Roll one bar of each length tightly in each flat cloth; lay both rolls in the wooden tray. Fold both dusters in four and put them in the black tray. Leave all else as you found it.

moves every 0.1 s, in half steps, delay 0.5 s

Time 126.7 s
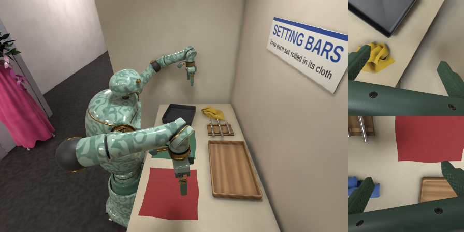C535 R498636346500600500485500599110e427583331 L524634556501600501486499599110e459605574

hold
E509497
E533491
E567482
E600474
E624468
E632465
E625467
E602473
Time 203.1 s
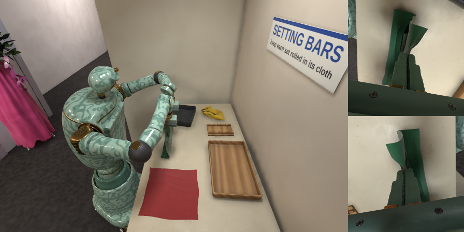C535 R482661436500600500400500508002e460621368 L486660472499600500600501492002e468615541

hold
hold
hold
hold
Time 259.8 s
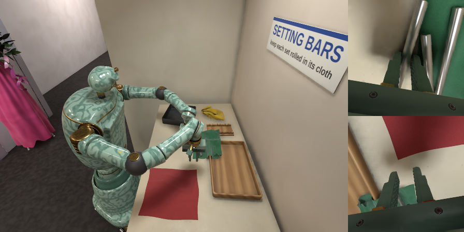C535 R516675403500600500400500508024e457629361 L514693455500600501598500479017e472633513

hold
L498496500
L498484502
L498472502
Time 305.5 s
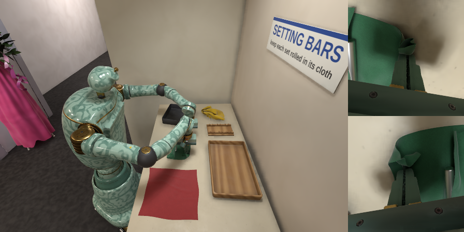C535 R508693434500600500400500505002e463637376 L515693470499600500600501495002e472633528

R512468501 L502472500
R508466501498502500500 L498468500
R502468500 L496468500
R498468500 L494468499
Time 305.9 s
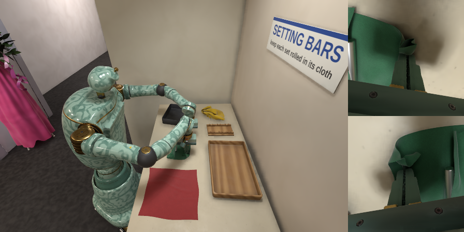C535 R508693434500600500400500505002e463637376 L515693470499600500600501495002e472633527

R494468501 L490468501
R492470501 L490466501
R490470501 L488466501
R488470501 L484470501
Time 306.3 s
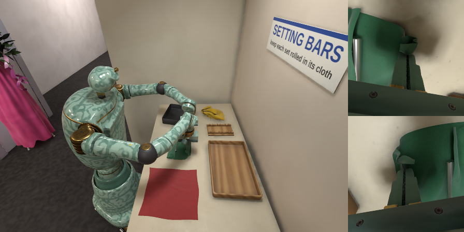C535 R511687434500600500400500506002e464634378 L515687470500600500600500494002e472630528

R484472501 L482470502
R482474502 L480472502
R480474502 L478474502
R478476502 L476474502
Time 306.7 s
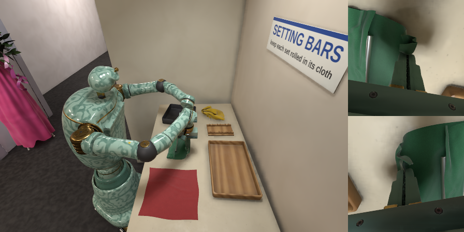C535 R509680434500600499400500506002e463629377 L513680470500600500600500494002e472625529

R476478502 L474476502
R476480502 L472478501
R474482502 L472480503
R472482501 L472480503
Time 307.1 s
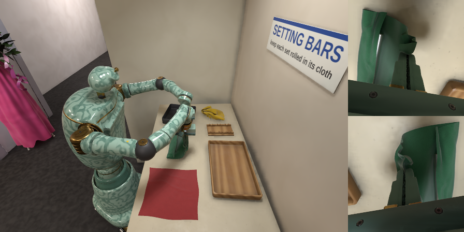C535 R506675434500600499400500506002e463626376 L510675470500600500600500494002e471622531

R470482503 L470482501
R472484503 L470484501
R482490502 L480490502
hold
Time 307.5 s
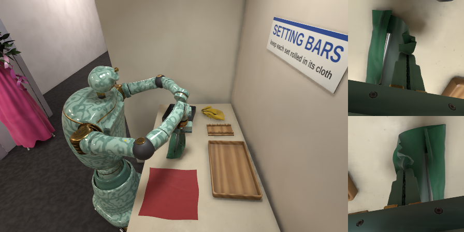C535 R501671434500600499400500506002e462622374 L504670470500600500600500494002e470620534

hold
hold
hold
hold
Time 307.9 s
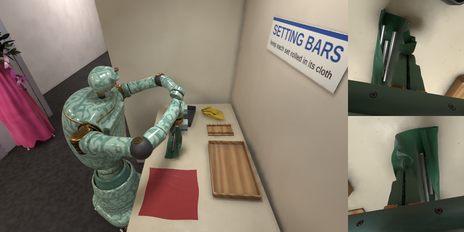C535 R496667435500600499400500506002e461619371 L498667471500600500600500494002e470618537

L500498500
hold
hold
hold
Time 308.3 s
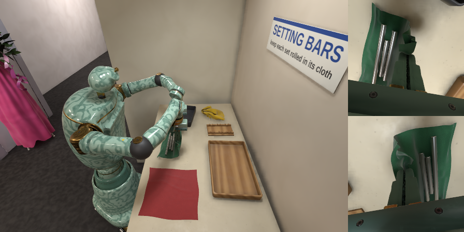C535 R495667435500600499400500506002e461619371 L498667471500600500600500494002e469618537

hold
hold
hold
hold
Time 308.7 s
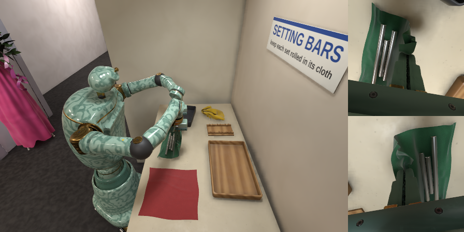C535 R495667435500600499400500506002e461619371 L498667471500600500600500494002e469617537

hold
hold
R508506499 L510506499
R520514496 L520514498
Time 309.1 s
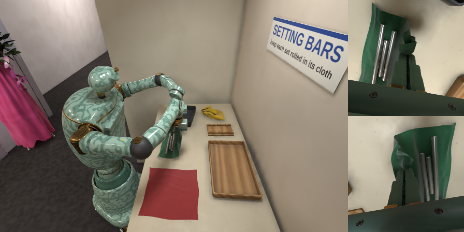C535 R495667435500600499400500506002e461619371 L498667471500600500600500494002e469617537

R526518496 L526520498
R524518496 L528518499
R522518498 L524518498
R522520498 L524520496500500498500
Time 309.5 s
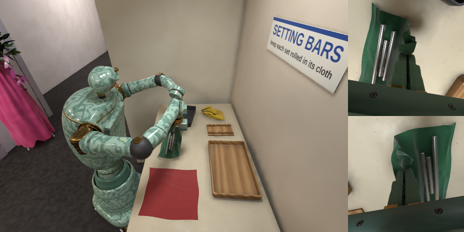C535 R496668435500600499400500506002e461619372 L499667471500600500600500494002e470618537

R522522498501498494500 L524522498499500494500
R520524498499500492500 L522524498499500490500
R518524498499500490500 L520526498499500490500
R518524498499500490500 L520526498499500490500
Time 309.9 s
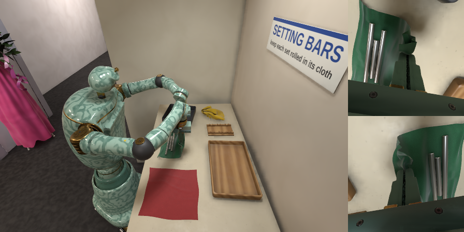C535 R501671434500600499400500506002e462622373 L504671471500600500600500494002e470619535

R518524498499500488500 L520526500499500490500
R518524498499500488500 L520526500499500488500
R516524499499500490500 L518524500499500488500
R514522499499500490500 L516524497499500490500
